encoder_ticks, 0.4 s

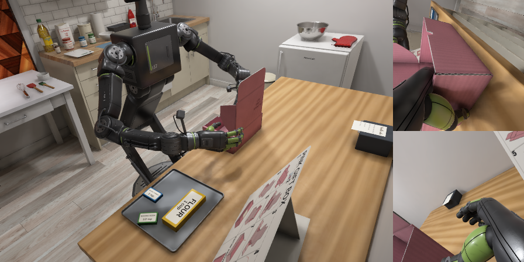R joints 37 39 -29 75 121 -45 10, 591 -165 1005, -4 99 -15, 100 5 1, 76, tips 15 1 125, 21 92 126, 4 93 125, -13 94 121, -27 92 108. L joints 36 42 -47 105 65 -50 -64, 506 117 862, 57 -4 -82, 6 100 0, 5, tips 16 -31 125, 25 -51 125, 5 -51 124, -13 -50 121, -27 -50 109. Torso joints 434. Base. Camera 1023 -828 1519, -56 62 -55, 78 63 -7
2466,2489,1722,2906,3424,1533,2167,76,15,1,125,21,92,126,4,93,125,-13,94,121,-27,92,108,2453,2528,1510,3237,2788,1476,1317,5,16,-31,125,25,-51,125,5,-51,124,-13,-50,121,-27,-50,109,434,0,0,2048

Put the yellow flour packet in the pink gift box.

2503,2590,1695,2899,3394,1475,2158,76,15,1,124,21,93,125,4,92,125,-13,94,121,-28,94,108,2452,2554,1524,3296,2781,1460,1358,44,15,-9,124,25,-81,125,5,-78,125,-12,-79,122,-27,-76,110,433,0,0,2048
